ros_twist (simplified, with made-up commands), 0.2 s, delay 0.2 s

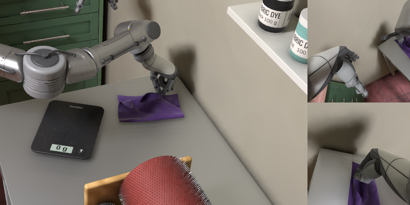R 785 -397 31, 2 -2 -100, 82 -58 2, 0, tips 17 41 135, 18 55 135, 7 48 70, -11 45 62. L 665 -133 205, 0 0 -100, -100 0 0, 104, tips 9 10 133, 25 -112 135, 6 -113 135, -11 -113 131. Camera 122 -1441 1047, 39 65 -65, 89 -45 9

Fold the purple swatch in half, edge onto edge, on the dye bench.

right_twist: {linear: {x: 0.020, y: 0.001, z: -0.018}, angular: {x: -0.01, y: 0.02, z: 0.14}}
right_gripper: {position: 0.000}
right_thumb: {thumb_x: 0.000, thumb_y: 0.000, thumb_z: 0.000}
right_index: {index_x: 0.000, index_y: 0.000, index_z: 0.000}
right_middle: {middle_x: 0.000, middle_y: 0.000, middle_z: 0.000}
right_ring: {ring_x: 0.000, ring_y: 0.000, ring_z: 0.000}
left_twist: {linear: {x: 0.000, y: 0.000, z: 0.000}, angular: {x: 0.00, y: 0.00, z: 0.00}}
left_gripper: {position: 0.104}
left_thumb: {thumb_x: 0.000, thumb_y: 0.000, thumb_z: 0.000}
left_index: {index_x: 0.000, index_y: 0.000, index_z: 0.000}
left_middle: {middle_x: 0.000, middle_y: 0.000, middle_z: 0.000}
left_ring: {ring_x: 0.000, ring_y: 0.000, ring_z: 0.000}
